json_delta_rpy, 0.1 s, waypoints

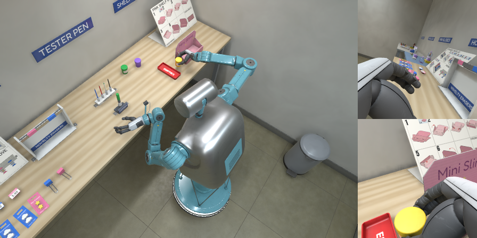R 583 -405 908, 53 52 -67, 71 -71 0, 39, tips 14 18 124, 21 72 126, 4 71 125. L 521 239 941, 86 34 -37, 27 -94 -21, 70, tips 15 -5 124, 21 -89 126, 4 -89 125. Base. Camera -124 655 2143, 28 -46 -84, -80 -60 5

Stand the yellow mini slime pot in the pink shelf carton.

{"right": {"position": {"x": 0.0, "y": -2.9, "z": 4.1}, "rotation": {"roll": 0.0, "pitch": 0.0, "yaw": -0.2}, "grip": 0.26, "thumb": {"thumb_x": 1.3, "thumb_y": 14.0, "thumb_z": -2.6}, "index": {"index_x": -0.7, "index_y": -8.2, "index_z": -2.2}, "middle": {"middle_x": -0.1, "middle_y": -5.2, "middle_z": -1.5}}, "left": {"position": {"x": -0.2, "y": -0.4, "z": 0.5}, "grip": 0.73, "thumb": {"thumb_x": 0.1, "thumb_y": 0.3, "thumb_z": 0.0}, "index": {"index_x": 0.0, "index_y": -0.2, "index_z": 0.0}}, "base": {"forward": 0.0, "left": -0.1, "turn_left": 0.0}}
